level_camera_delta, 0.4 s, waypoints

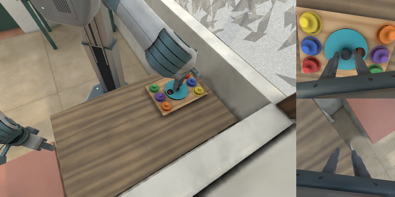R -455 705 134, 0 100 0, -96 0 28, 38. L 209 734 514, 1 100 0, -71 1 -70, 43. Base. Camera 804, 3 87 50, 100 -3 0

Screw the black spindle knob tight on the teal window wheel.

R500500500 L499500500500404500493 B500500500
